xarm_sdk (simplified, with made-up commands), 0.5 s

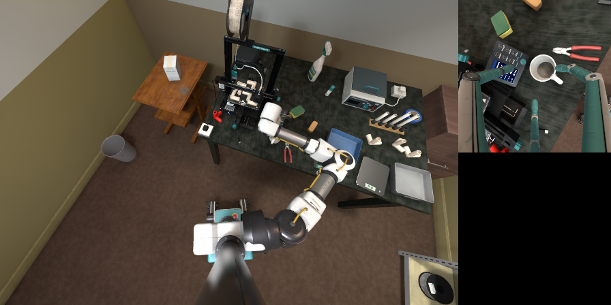R 600 -327 903, 24 -34 -91, -82 44 -38, 103, tips 0 -58 199, 50 29 200, -50 29 199. Base. Camera 109 -11 1787, 36 -2 -93, -6 -100 0
arm.set_servo_cartesian([599.7, -327.1, 903.3, -157.3, -10.1, -122.3])
arm.set_gripper_position(503)
arm.move_thumb(0.0, -58.1, 199.4)
arm.move_index(50.3, 29.1, 199.8)
arm.move_middle(-50.2, 29.3, 199.4)
base.move(0.0, 0.0, 0.0)

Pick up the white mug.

arm.set_servo_cartesian([593.6, -362.1, 892.6, -165.3, -14.0, -125.4])
arm.move_thumb(0.0, -58.3, 199.4)
arm.move_index(50.5, 29.3, 199.8)
arm.move_middle(-50.2, 29.5, 199.3)
base.move(0.1, -0.1, 0.0)
